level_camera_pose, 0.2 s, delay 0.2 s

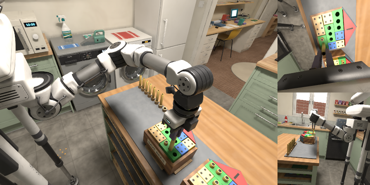R 140 410 281, 0 100 0, 84 0 54, 13. Base. Camera 606, 2 63 78, 100 -4 0
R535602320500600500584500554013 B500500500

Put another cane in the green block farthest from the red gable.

R535618320500600500584500554007
